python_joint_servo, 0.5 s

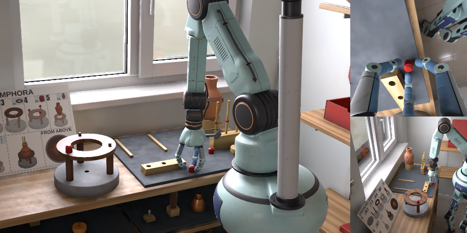R joints 55 34 136 32 8 -160, 170 -272 36, -1 1 -100, 28 96 1, 34, tips 0 -25 147, 21 12 146, -22 12 147. Torso joints 304. Base. Camera 166 1370 830, 4 -94 -35, -100 -6 4
arm.servo_j([0.953, 0.595, 2.382, 0.553, 0.143, -2.790])
arm.gripper.move(0.034)
arm.move_thumb(0.000, -0.025, 0.147)
arm.move_index(0.021, 0.012, 0.146)
arm.move_middle(-0.022, 0.012, 0.147)
torso.move(0.304)
base.move(0.000, 0.000, 0.000)

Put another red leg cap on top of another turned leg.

arm.servo_j([0.952, 0.610, 2.380, 0.614, 0.130, -2.851])
arm.gripper.move(0.021)
arm.move_thumb(0.000, -0.016, 0.147)
arm.move_index(0.014, 0.008, 0.147)
arm.move_middle(-0.014, 0.008, 0.147)
